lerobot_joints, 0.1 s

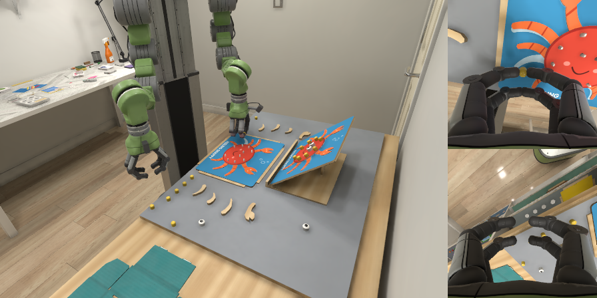R joints 30 -14 54 73 121 147 10, 419 -394 74, 0 0 -100, 16 99 0, 19, tips 18 -17 130, 18 17 130, -18 17 131, -18 -18 131. L joints -31 -31 75 57 136 126 -70, 386 11 39, -1 1 -100, 54 -84 -1, 8, tips 18 13 131, 18 -11 131, -18 -6 129, -18 6 130. Torso joints 748. Base. Camera 1124 -624 580, -68 51 -53, 63 78 -6
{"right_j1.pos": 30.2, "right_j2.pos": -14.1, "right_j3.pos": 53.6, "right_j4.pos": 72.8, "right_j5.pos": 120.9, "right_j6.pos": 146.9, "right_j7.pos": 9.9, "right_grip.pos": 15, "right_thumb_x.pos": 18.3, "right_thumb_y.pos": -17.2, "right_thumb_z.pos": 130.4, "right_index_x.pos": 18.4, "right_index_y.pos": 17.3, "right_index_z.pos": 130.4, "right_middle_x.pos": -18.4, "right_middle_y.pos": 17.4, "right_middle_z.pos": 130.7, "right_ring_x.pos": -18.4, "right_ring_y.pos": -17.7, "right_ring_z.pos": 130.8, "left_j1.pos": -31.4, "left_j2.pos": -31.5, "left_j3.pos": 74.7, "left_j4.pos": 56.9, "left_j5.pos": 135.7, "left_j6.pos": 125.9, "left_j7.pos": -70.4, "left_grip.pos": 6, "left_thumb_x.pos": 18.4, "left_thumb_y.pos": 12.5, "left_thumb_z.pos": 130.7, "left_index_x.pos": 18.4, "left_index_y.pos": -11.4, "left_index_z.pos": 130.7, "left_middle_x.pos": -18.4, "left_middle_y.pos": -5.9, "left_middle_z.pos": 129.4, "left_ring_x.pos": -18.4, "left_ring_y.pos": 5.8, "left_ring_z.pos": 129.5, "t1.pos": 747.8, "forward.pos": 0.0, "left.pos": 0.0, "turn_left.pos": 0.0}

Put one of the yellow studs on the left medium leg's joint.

{"right_j1.pos": 30.3, "right_j2.pos": -14.2, "right_j3.pos": 53.7, "right_j4.pos": 72.9, "right_j5.pos": 120.9, "right_j6.pos": 147.0, "right_j7.pos": 9.7, "right_grip.pos": 15, "right_thumb_x.pos": 18.3, "right_thumb_y.pos": -17.1, "right_thumb_z.pos": 130.4, "right_index_x.pos": 18.4, "right_index_y.pos": 17.2, "right_index_z.pos": 130.5, "right_middle_x.pos": -18.4, "right_middle_y.pos": 17.5, "right_middle_z.pos": 130.6, "right_ring_x.pos": -18.4, "right_ring_y.pos": -17.7, "right_ring_z.pos": 130.7, "left_j1.pos": -33.0, "left_j2.pos": -22.8, "left_j3.pos": 72.1, "left_j4.pos": 50.0, "left_j5.pos": 137.0, "left_j6.pos": 124.0, "left_j7.pos": -77.1, "left_grip.pos": 0, "left_thumb_x.pos": 18.4, "left_thumb_y.pos": 6.7, "left_thumb_z.pos": 127.6, "left_index_x.pos": 18.4, "left_index_y.pos": -2.4, "left_index_z.pos": 126.4, "left_middle_x.pos": -18.4, "left_middle_y.pos": -0.1, "left_middle_z.pos": 126.1, "left_ring_x.pos": -18.4, "left_ring_y.pos": -0.9, "left_ring_z.pos": 125.6, "t1.pos": 747.9, "forward.pos": 0.1, "left.pos": 0.1, "turn_left.pos": 0.0}
